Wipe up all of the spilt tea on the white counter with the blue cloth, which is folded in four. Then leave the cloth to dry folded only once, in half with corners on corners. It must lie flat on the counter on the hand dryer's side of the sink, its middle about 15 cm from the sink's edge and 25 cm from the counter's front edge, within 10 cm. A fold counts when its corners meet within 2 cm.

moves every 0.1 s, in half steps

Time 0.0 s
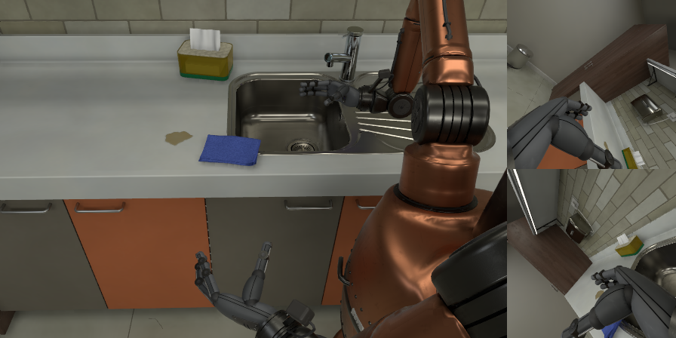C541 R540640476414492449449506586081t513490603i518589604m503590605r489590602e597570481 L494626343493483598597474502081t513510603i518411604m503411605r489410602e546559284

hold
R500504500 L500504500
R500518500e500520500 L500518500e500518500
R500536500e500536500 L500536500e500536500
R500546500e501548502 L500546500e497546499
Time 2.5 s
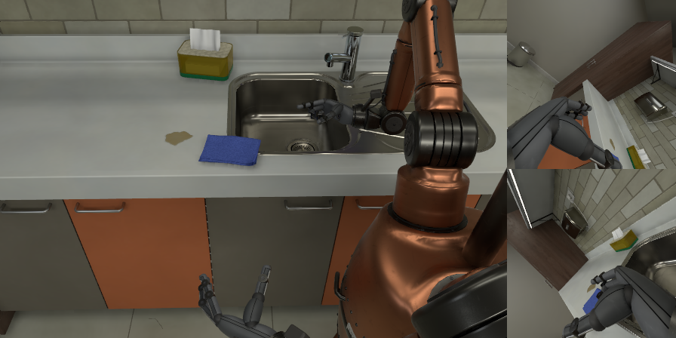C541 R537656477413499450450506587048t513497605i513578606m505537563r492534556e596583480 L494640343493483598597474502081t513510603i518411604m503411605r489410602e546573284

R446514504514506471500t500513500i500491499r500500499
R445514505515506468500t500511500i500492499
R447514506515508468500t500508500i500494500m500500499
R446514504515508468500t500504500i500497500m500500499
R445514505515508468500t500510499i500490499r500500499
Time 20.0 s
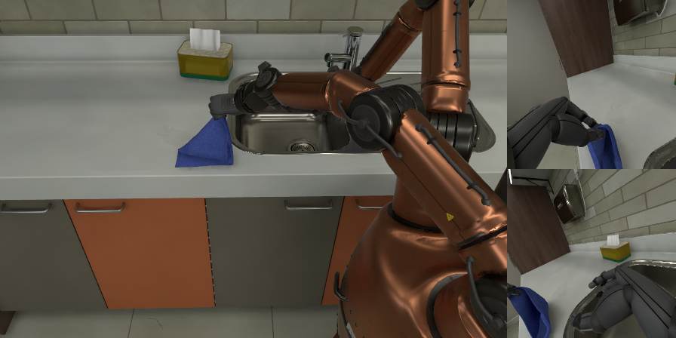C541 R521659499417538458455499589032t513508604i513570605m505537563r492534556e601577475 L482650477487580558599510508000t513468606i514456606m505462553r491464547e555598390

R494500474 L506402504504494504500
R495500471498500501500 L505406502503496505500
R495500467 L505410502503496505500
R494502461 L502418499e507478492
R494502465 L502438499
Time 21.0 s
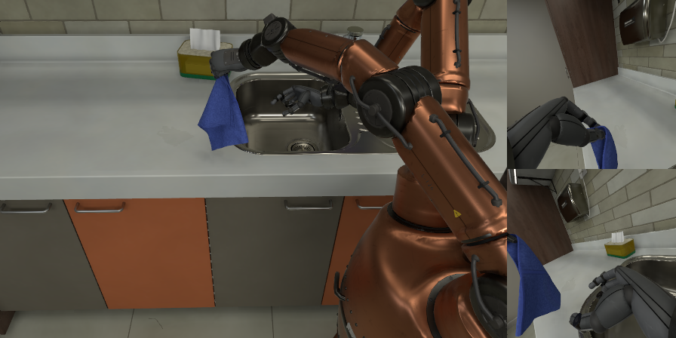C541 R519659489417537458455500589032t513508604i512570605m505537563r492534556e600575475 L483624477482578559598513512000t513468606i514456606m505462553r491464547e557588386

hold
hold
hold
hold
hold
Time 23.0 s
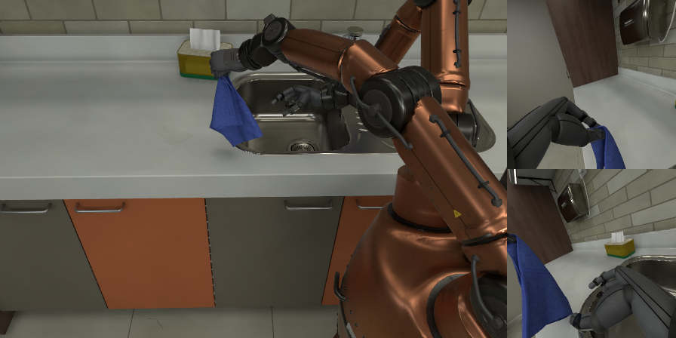C541 R519659489417537458455500589032t513508604i512570605m505537563r492534556e600575475 L483624477482578559598513512000t513468606i514456606m505462553r491464547e557588386

hold
hold
hold
hold
hold
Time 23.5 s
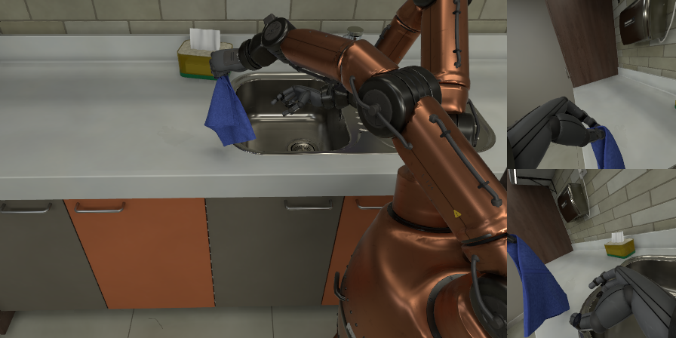C541 R519659489417537458455500589032t513508604i512570605m505537563r492534556e600575475 L483624477482578559598513512000t513468606i514456606m505462553r491464547e557588386

hold
hold
hold
hold
hold
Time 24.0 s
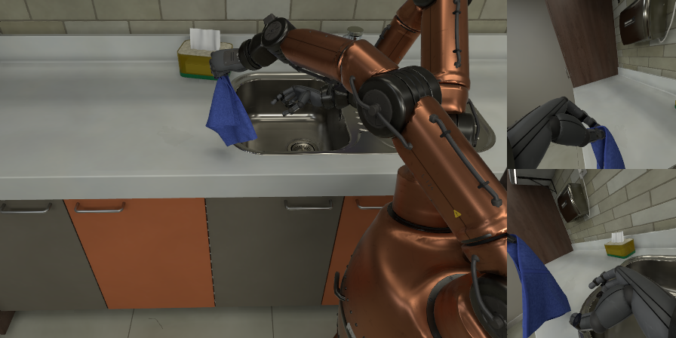C541 R519659489417537458455500589032t513508604i512570605m505537563r492534556e600575475 L483624477482578559598513512000t513468606i514456606m505462553r491464547e557588386

hold
hold
hold
hold
hold
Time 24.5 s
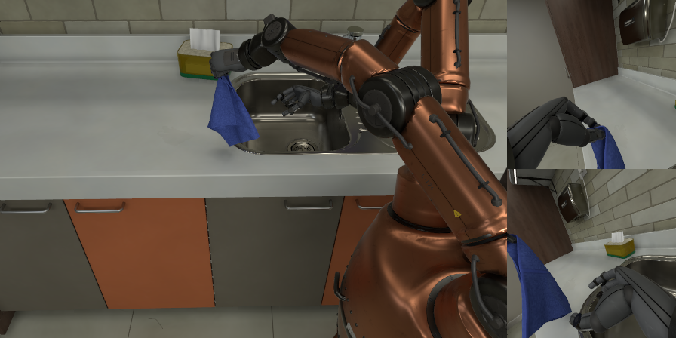C541 R519659489417537458455500589032t513508604i512570605m505537563r492534556e600575475 L483624477482578559598513512000t513468606i514456606m505462553r491464547e557588386

hold
hold
hold
hold
hold
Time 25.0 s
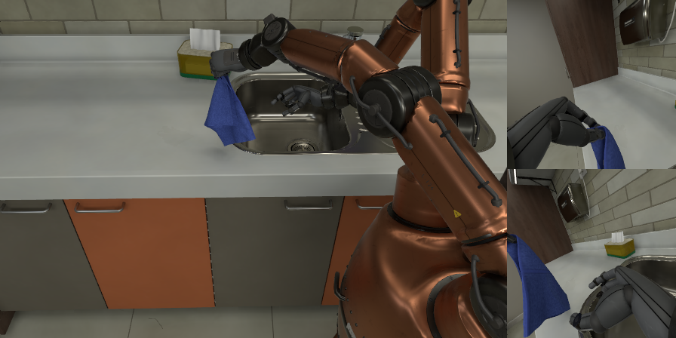C541 R519659489417537458455500589032t513508604i512570605m505537563r492534556e600575475 L483624477482578559598513512000t513468606i514456606m505462553r491464547e557588386

hold
hold
hold
hold
hold
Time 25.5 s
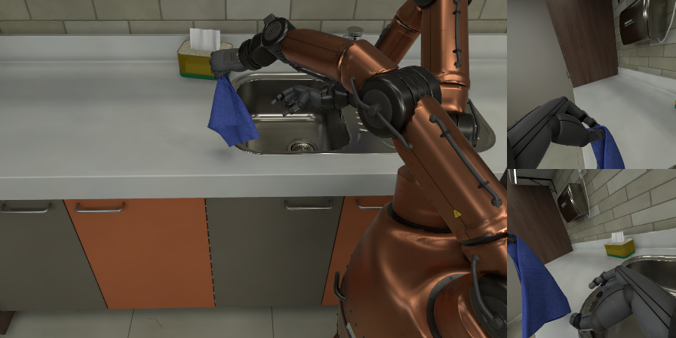C541 R519659489417537458455500589032t513508604i512570605m505537563r492534556e600575475 L483624477482578559598513512000t513468606i514456606m505462553r491464547e557588386

hold
hold
hold
hold
hold
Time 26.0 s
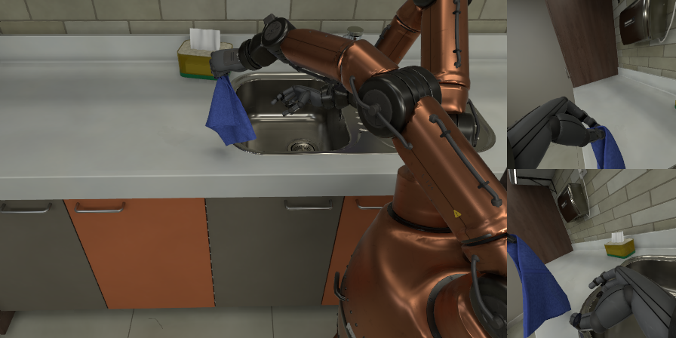C541 R519659489417537458455500589032t513508604i512570605m505537563r492534556e600575475 L483624477482578559598513512000t513468606i514456606m505462553r491464547e557588386

hold
hold
hold
hold
hold
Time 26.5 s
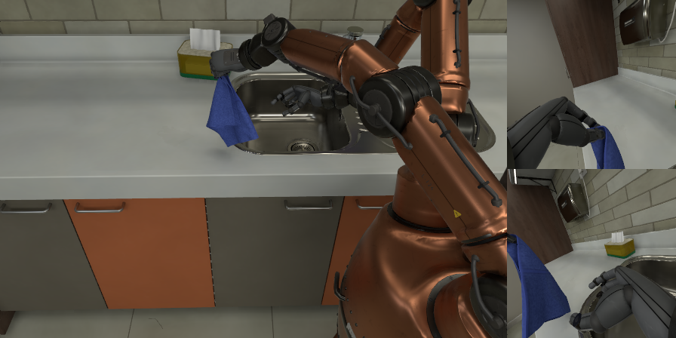C541 R519659489417537458455500589032t513508604i512570605m505537563r492534556e600575475 L483624477482578559598513512000t513468606i514456606m505462553r491464547e557588386

hold
hold
hold
hold
hold
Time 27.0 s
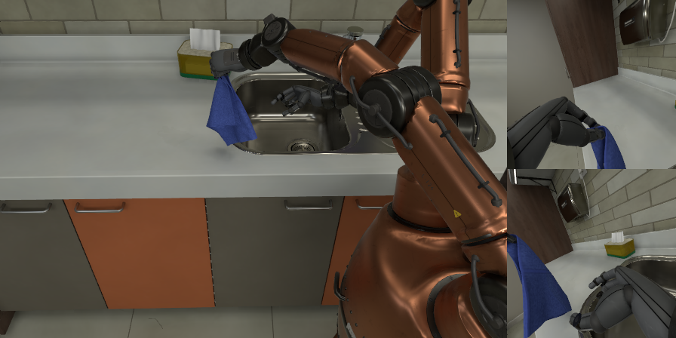C541 R519659489417537458455500589032t513508604i512570605m505537563r492534556e600575475 L483624477482578559598513512000t513468606i514456606m505462553r491464547e557588386

hold
hold
hold
hold
hold
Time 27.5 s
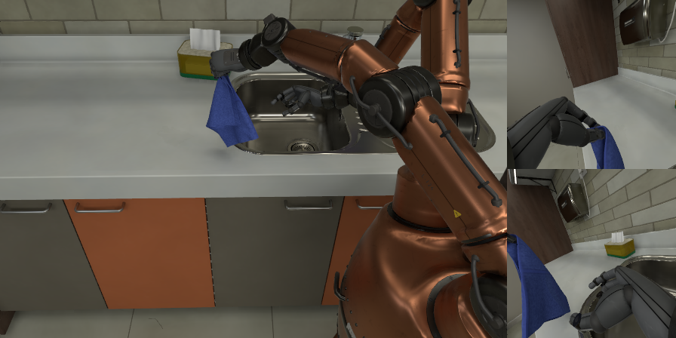C541 R519659489417537458455500589032t513508604i512570605m505537563r492534556e600575475 L483624477482578559598513512000t513468606i514456606m505462553r491464547e557588386

hold
hold
hold
hold
hold
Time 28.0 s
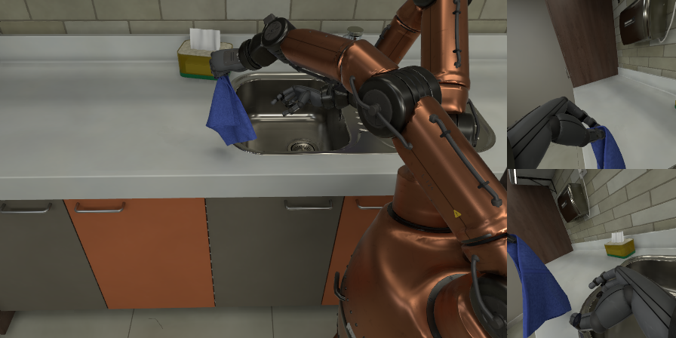C541 R519659489417537458455500589032t513508604i512570605m505537563r492534556e600575475 L483624477482578559598513512000t513468606i514456606m505462553r491464547e557588386

hold
hold
hold
hold
hold
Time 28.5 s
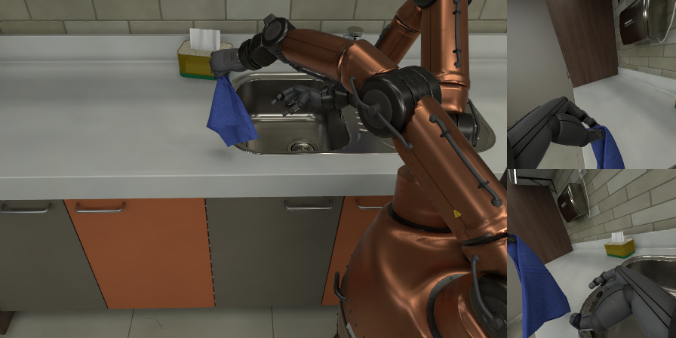C541 R519659489417537458455500589032t513508604i512570605m505537563r492534556e600575475 L483624477482578559598513512000t513468606i514456606m505462553r491464547e557588386

hold
hold
hold
L502500499496500506500
L503500501491500513500
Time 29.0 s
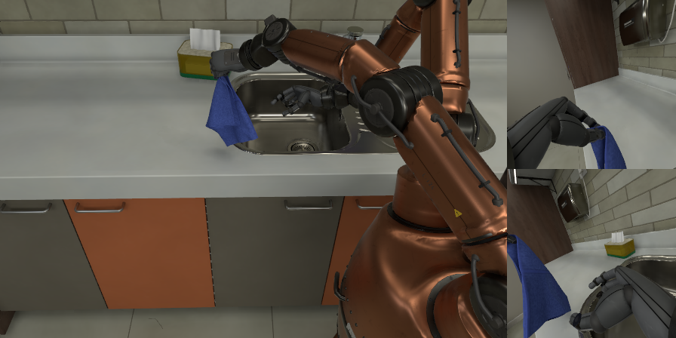C541 R519659489417537458455500589032t513508604i512570605m505537563r492534556e600575475 L483624477480579558598517512000t513468606i514456606m505462553r491464547e557588386

L504498503487500520500
L504498503483500524500
L504498503480500528500
L504498503480502528500
L506498504480502528500
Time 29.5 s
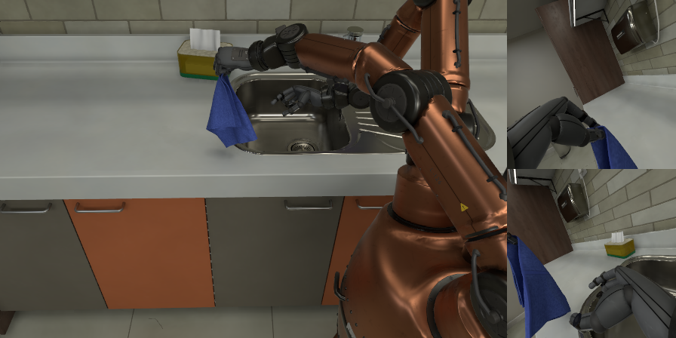C541 R519659489417537458455500589032t513508604i512570605m505537563r492534556e600575475 L483624478461581545591541506000t513468606i514456606m505462553r491464547e563591391

L505498502482500527500
L504500503485500523500
L503498501487500520500
L502500499491500513500
L502500499495500507500
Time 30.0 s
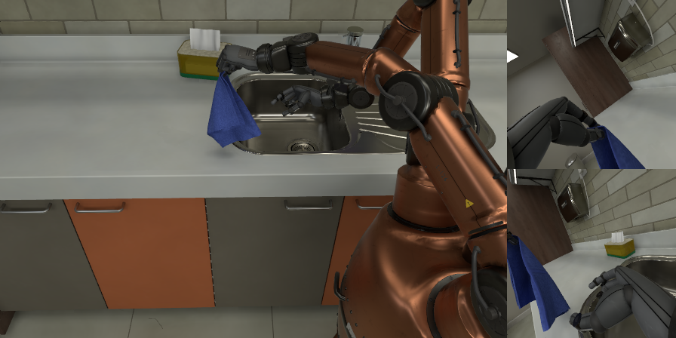C541 R519659489417537458455500589032t513508604i512570605m505537563r492534556e600575475 L484624478447577535582557500000t513468606i514456606m505462553r491464547e568594394

L500500500497500504500
hold
hold
hold
hold
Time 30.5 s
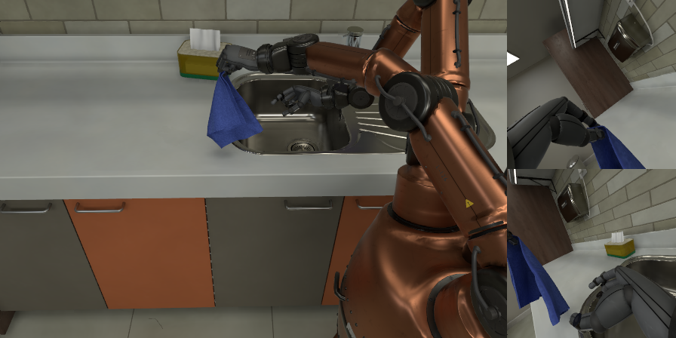C541 R519659489417537458455500589032t513508604i512570605m505537563r492534556e600575475 L484624478446577535582557500000t513468606i514456606m505462553r491464547e568594395

hold
hold
hold
hold
hold
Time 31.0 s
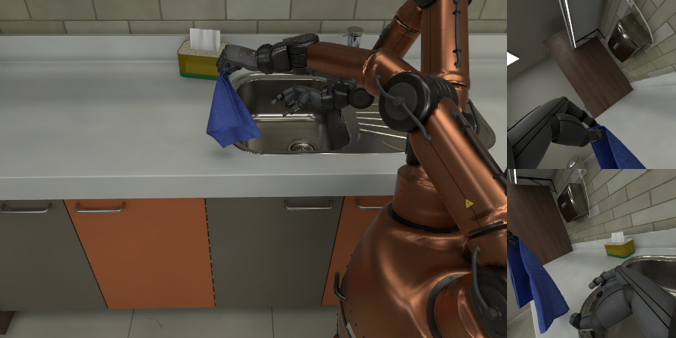C541 R519659489417537458455500589032t513508604i512570605m505537563r492534556e600575475 L484624478446577535582557500000t513468606i514456606m505462553r491464547e568594395

hold
hold
hold
hold
hold
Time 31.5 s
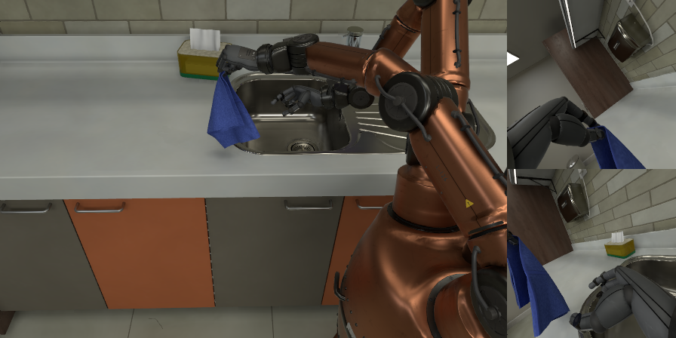C541 R519659489417537458455500589032t513508604i512570605m505537563r492534556e600575475 L484624478446577535582557500000t513468606i514456606m505462553r491464547e568594395

R495506471505510511500t500497500i500504500
R488514445510520520500
R489518436512524523500
R489518436512524523500
R486518440512524523500
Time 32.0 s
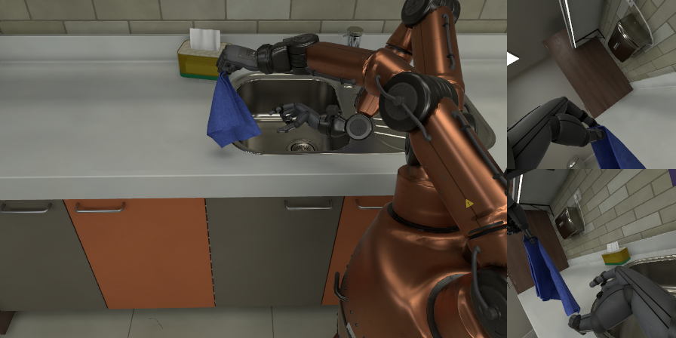C541 R516662476406524477473485595037t513506604i512573605m505537563r492534556e600591484 L484624478446577535582557500000t513468606i514456606m505462553r491464547e568594395

R484516445511522521500
R478510464507514514500
R471504481
R465498493501502502500
R466498499
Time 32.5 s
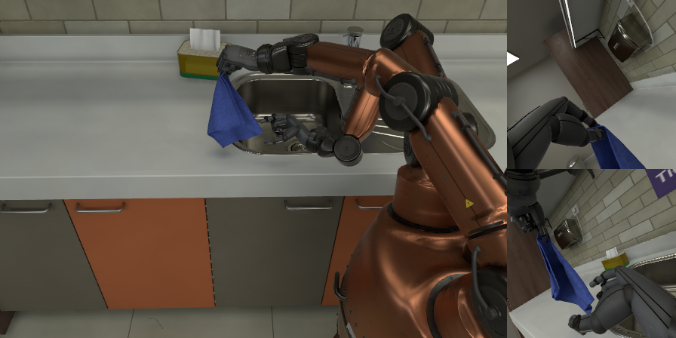C541 R508664469402516487484479596037t513506604i512573605m505537563r492534556e593610490 L484624478446577535582557500000t513468606i514456606m505462553r491464547e568594395

R479498502
hold
R500498500
hold
hold
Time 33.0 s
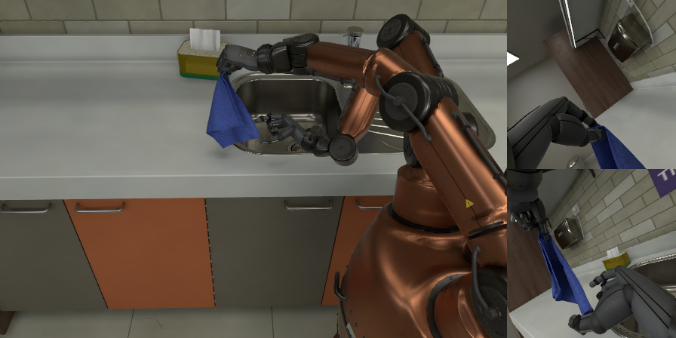C541 R507664469402516487484479596037t513506604i512573605m505537563r492534556e591611491 L484624478446577535582557500000t513468606i514456606m505462553r491464547e568594395

hold
hold
hold
hold
hold
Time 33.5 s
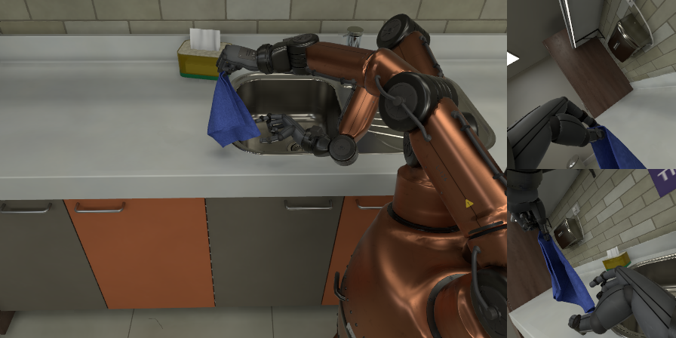C541 R507664469402516487484479596037t513506604i512573605m505537563r492534556e591610491 L484624478446577535582557500000t513468606i514456606m505462553r491464547e568594395

hold
hold
hold
hold
hold
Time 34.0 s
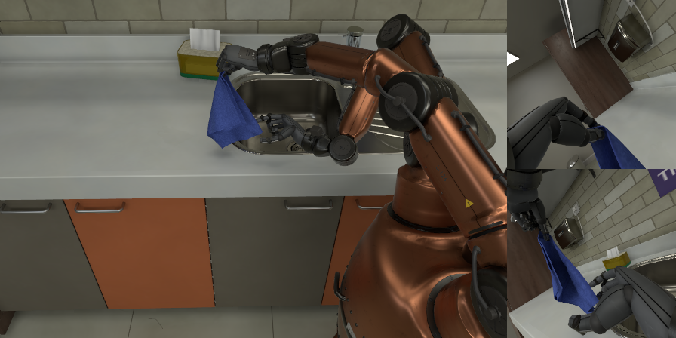C541 R507664469402516487484479596037t513506604i512573605m505537563r492534556e591610491 L484624478446577535582557500000t513468606i514456606m505462553r491464547e568594395

hold
R495504503t500507500i500495500
R490508507
R490510507i500495500
R490510507t500504500i500495500
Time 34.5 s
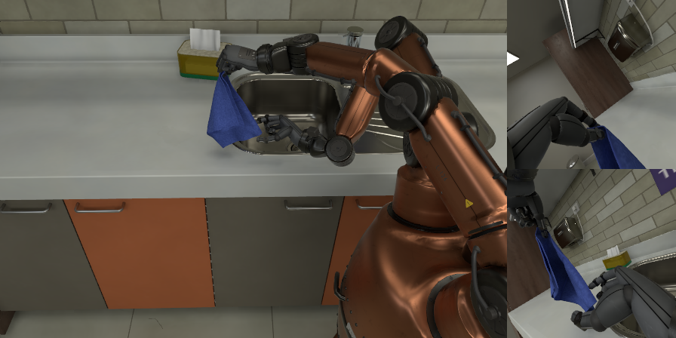C541 R505666471402516487484479596028t513512604i512568605m505537563r492534556e590612491 L484624478446577535582557500000t513468606i514456606m505462553r491464547e568594395

Rt500503500i500495500
Rt500503500i500495500
Rt500503500i500495500
Rt500504500i500495500
Ri500495500
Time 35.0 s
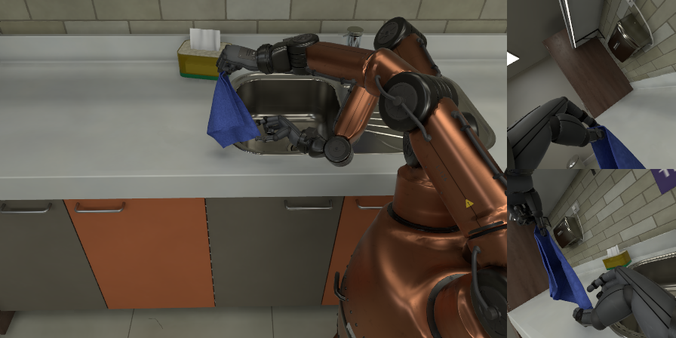C541 R504666471402516487484479596019t513517604i513561605m505537563r492534556e590612491 L484624478446577535582557500000t513468606i514456606m505462553r491464547e568594395

Rt500504500i500495500
Ri500495500
Rt500503500i500494500
Rt500503500i500494500
R500500500t500503500i501494500
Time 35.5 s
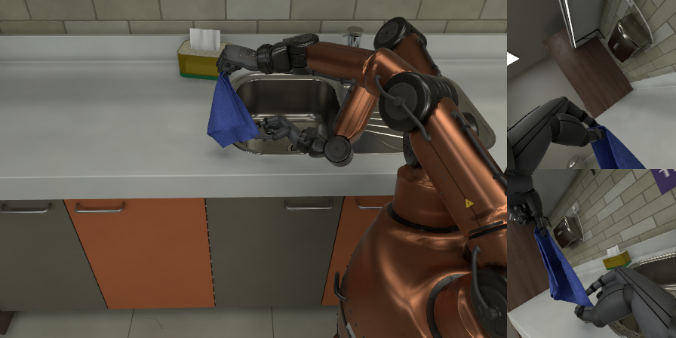C541 R504666471402516487484479596011t513521604i513552606m505537563r492534556e590612491 L484624478446577535582557500000t513468606i514456606m505462553r491464547e568594395

Rt500503500i501494500
Rt500504500i501494500
Ri500494500
Rt499504500i500494499
Rt500504500i501494498
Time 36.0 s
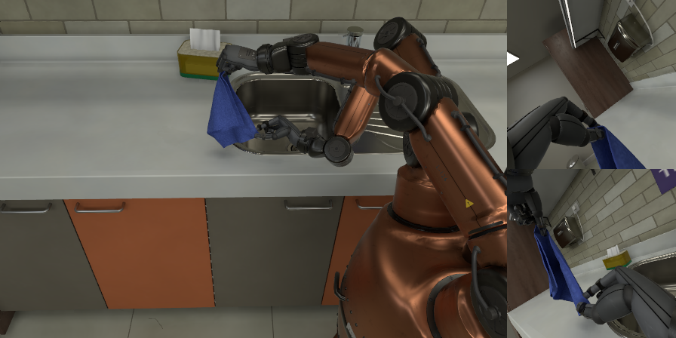C541 R504666471402516487484479596001t513526604i514543605m505537563r492534556e590613491 L484624478446577535582557500000t513468606i514456606m505462553r491464547e568594395

Rt500504500i501494498
Rt500504500i500497499
Rt500505500i500498500
Rt500505500
Rt500506500i501496499
